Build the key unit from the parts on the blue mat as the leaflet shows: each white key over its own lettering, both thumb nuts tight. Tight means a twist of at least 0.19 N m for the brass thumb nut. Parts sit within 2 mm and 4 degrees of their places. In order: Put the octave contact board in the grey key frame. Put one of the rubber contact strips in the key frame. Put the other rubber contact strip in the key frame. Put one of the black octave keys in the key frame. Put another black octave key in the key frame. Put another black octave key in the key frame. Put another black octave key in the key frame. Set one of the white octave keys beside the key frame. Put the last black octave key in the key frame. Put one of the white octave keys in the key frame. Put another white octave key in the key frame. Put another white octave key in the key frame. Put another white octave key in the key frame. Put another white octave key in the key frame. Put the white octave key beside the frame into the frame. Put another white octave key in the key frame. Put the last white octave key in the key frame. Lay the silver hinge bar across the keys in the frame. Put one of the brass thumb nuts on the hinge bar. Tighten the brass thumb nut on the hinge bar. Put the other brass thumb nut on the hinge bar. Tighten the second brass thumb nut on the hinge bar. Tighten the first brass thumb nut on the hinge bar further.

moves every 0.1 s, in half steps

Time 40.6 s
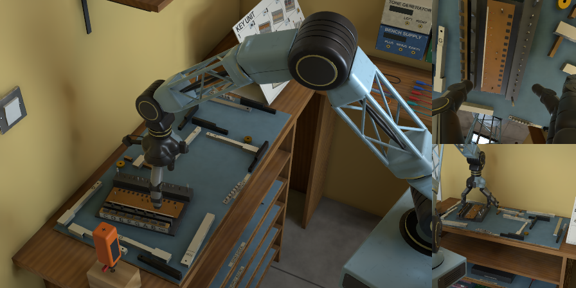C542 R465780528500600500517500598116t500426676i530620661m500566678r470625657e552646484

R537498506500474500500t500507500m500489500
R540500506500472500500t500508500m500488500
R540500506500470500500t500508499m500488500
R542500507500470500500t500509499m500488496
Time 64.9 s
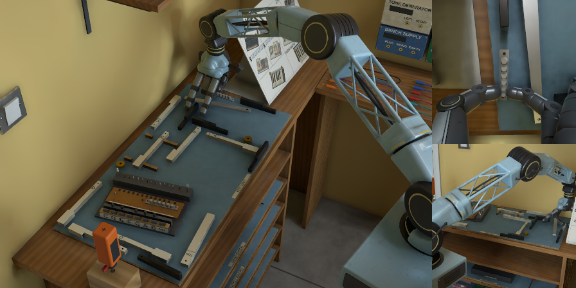C542 R499801656500600501446501416008t500483658i530625657m500514660r470625657e573693574

Rt500500499i500499501m500498499r500499501
Rt500502498i500496504m500496497r500494505
Ri500492507r500493506
Rt500503498i500491507m500495498r500493506
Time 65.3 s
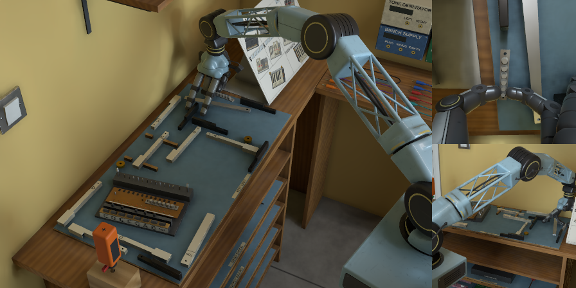C542 R499801656499600501446501416008t500482658i530622659m500513660r470621660e573693574

Ri500491507r500492506
hold
Ri500492506r500492506
hold
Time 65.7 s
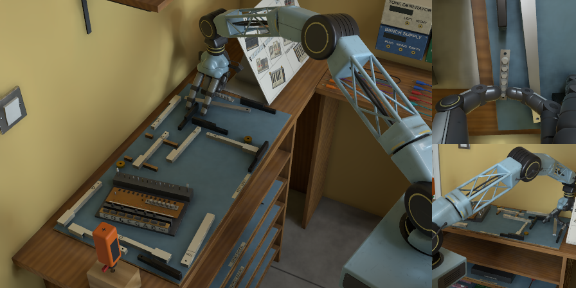C542 R499801655499600500446499416007t500483658i530618662m500513660r470617663e574694574

R502494501i500492506r500492506
R502480501504502498500
R498458496504504498500i500492506r500492505
R495442485501508498500i500494504r500494504
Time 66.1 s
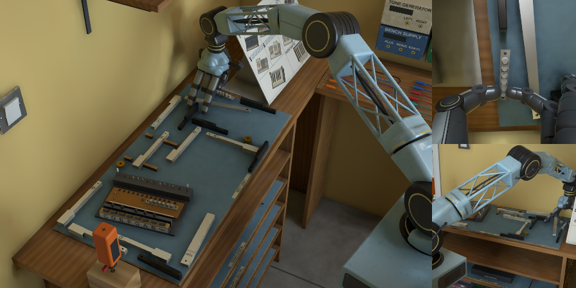C542 R499797655499600501445500417007t500483658i530611668m500513660r470610669e574691573

R488436471501518498500r500495503
R484446457500528500500r500495503
R473464440500538500500i500498501
R466482423500548500500
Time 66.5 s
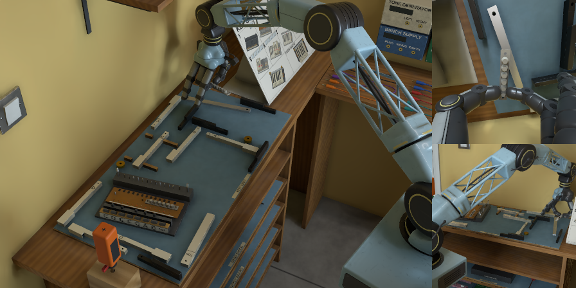C542 R496786647499600502431500428007t500483658i530607671m500513660r470604672e573681567

R461496405500558500500i500497501r500498501
R454498391500568500500
R451500383500574500500t500503499i500497502r500498501
R447500378500576500500i500496502r500498501
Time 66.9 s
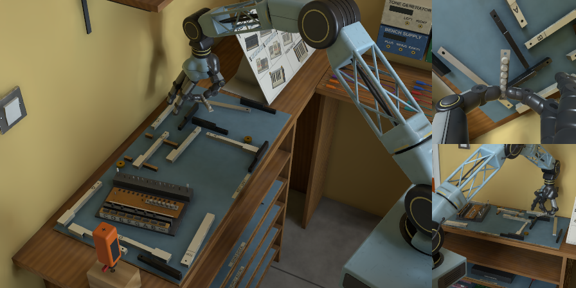C542 R487786627500600502406501465007t500483658i530604672m500513660r470602673e566671554

R449500376499578502500
R449498376499578502500
R449500376499578502500
R449500376500578500500
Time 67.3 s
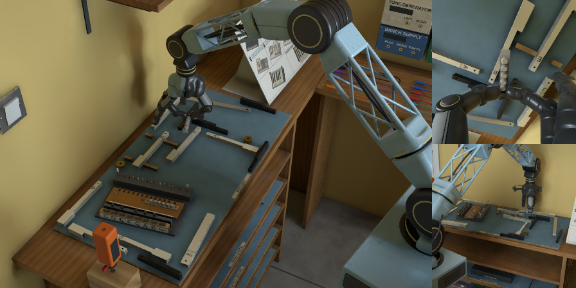C542 R476786602500600502402500519007t500483658i530600674m500513660r470601674e558663538

R449500376502578501500e455478405
R449500376502578501500e455482405
R449500376500576503500e459486406
R449498379499576502500e463490412
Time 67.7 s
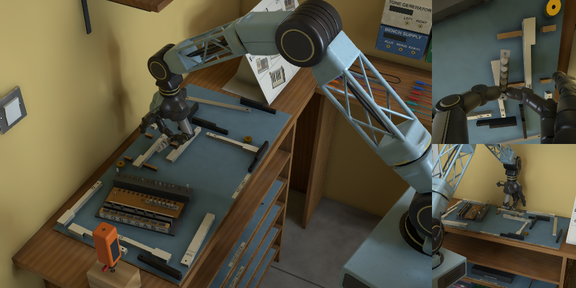C542 R467786581500600503422498562007t500483658i530600674m500513660r470601674e549659519

R450500377499578502500e464496410
R449498376502578501500e467498410
R450500377502576501500
R452498381502574501500
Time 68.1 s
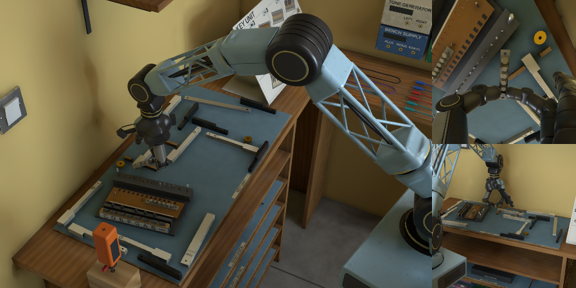C542 R457786556501600504465497594007t500483658i530600674m500513660r470601674e543659501

R456502393502568501500
R459502404500560503500
R467510421500550503500
R475520441502538501500
